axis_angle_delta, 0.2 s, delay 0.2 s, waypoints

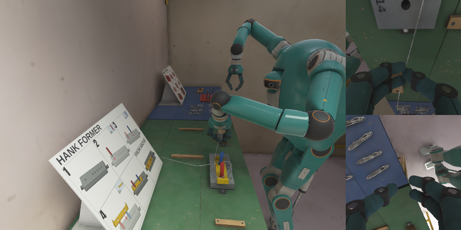R 300 -222 190, 0 0 -100, -94 34 0, 16, tips 0 -17 145, 12 16 147, -12 16 147. L 418 288 76, -4 -48 -88, 100 -6 -1, 0, tips 0 7 144, 12 -4 143, -12 -4 143. Base. Camera 488 1163 494, 14 -93 -33, -99 -14 -3

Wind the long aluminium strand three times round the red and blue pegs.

right position: 0.0 0.0 0.0; gripper: 1.7; thumb: 0.0 0.0 0.0; index: 0.0 0.1 0.0; middle: 0.0 0.0 0.0
left position: -4.7 2.1 0.4; rotation: -0.26 0.02 -0.96 15.0; thumb: 0.0 -0.3 -0.1; index: 0.0 0.2 -0.1; middle: 0.0 0.1 0.0
base: 0.0 0.0 0.0
